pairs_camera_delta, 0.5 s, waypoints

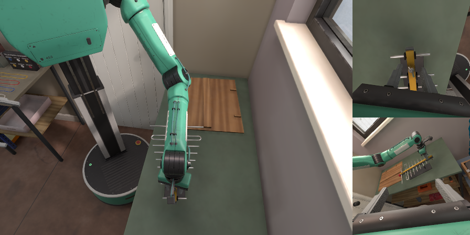R -478 17 560, 87 21 45, -8 95 -29, 110. L -6 279 775, 0 66 75, -96 -22 19, 41. Base. Camera 908, 1 -65 -76

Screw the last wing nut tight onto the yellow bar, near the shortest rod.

R: position x=+0 y=+0 z=+0 rotation rx=-0.1 ry=+0.0 rz=+0.0 | L: position x=+0 y=+2 z=+2 rotation rx=-0.3 ry=+1.2 rz=+1.5 grip=-40 | base forward=+0 left=+0 turn_left=+0.0
